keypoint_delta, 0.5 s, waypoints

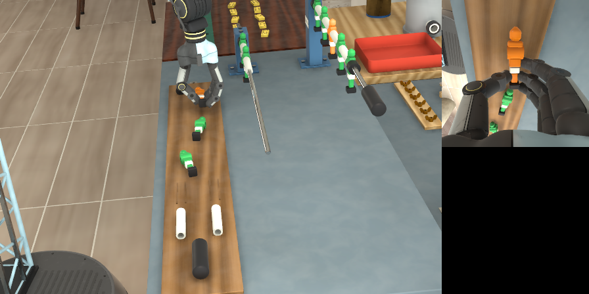R -121 821 1831, 1 100 0, 99 -1 14, 7, tips 0 -18 174, 30 16 177, 0 12 178, -30 17 177. Camera 873, -4 48 88, 100 8 0

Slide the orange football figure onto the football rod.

R513453370522500506507497489t500538477i500479491m500476489r500478490
